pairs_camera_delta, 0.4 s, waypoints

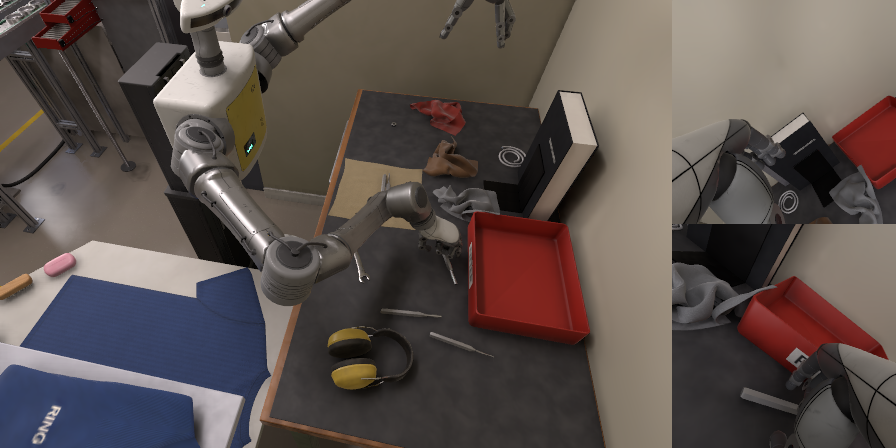R 279 73 1061, 1 62 78, 98 14 -12, 34, tips 16 25 122, 16 105 136, 7 47 80, -11 43 71. L 300 -410 849, 1 62 78, -98 -16 14, 104, tips 9 10 133, 25 -112 135, 6 -113 135, -11 -113 131. Base. Camera 1820, -1 -62 -78

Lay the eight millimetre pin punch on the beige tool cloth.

R: position x=+8 y=+0 z=-2 rotation rx=+0.0 ry=+0.0 rz=+0.0 grip=+1 thumb thumb_x=-1 thumb_y=-2 thumb_z=+2 index index_x=+0 index_y=+0 index_z=+0 middle middle_x=+0 middle_y=+0 middle_z=+0 ring ring_x=+0 ring_y=+0 ring_z=-1 | L: position x=+0 y=+0 z=+0 rotation rx=-0.1 ry=+0.0 rz=+0.0 | base forward=+0 left=+0 turn_left=+0.0
